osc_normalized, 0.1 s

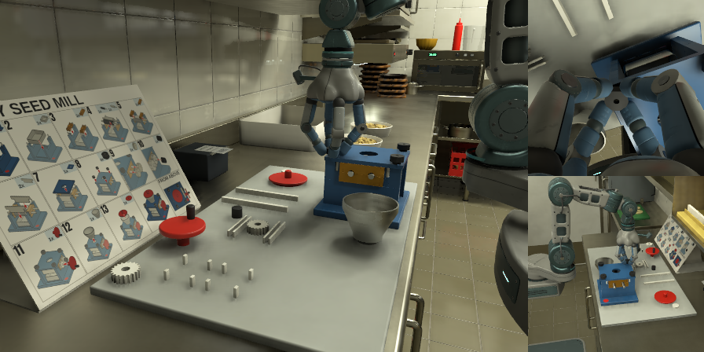R 482 -105 1001, 0 0 -100, -93 -37 0, 20, tips 0 -19 157, 19 0 157, 0 20 157, -19 0 156. Base. Camera 308 717 1199, 35 -89 -30, -93 -37 1

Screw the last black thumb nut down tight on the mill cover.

[0.000, 0.000, 0.000, 0.005, 0.004, -0.002, 0.94, 0.000, 0.000, 0.000, 0.000, 0.000, 0.000, 0.000, 0.000, 0.000, 0.000, 0.000, 0.000, 0.000, 0.000, 0.000]
